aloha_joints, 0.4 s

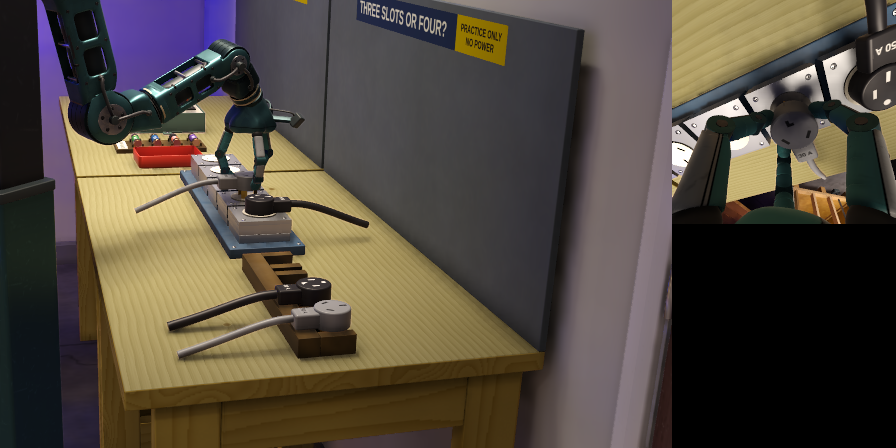R joints 24 5 110 10 -79 165, 434 -140 99, -3 0 -100, -99 14 3, 44, tips 0 -21 151, 36 21 152, -25 14 152. Torso joints 811. Base. Camera -1113 -1110 568, 86 43 -29, 46 -89 5
[0.422, 0.095, 1.924, 0.174, -1.372, 2.884, 0.30, 0.000, -0.021, 0.151, 0.036, 0.021, 0.152, -0.025, 0.014, 0.152, 0.811, 0.000, 0.000, 0.000]

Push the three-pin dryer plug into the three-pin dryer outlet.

[0.423, 0.093, 1.908, 0.176, -1.355, 2.881, 0.20, 0.001, 0.007, 0.135, -0.008, -0.004, 0.127, 0.017, -0.005, 0.124, 0.811, 0.000, 0.000, 0.000]
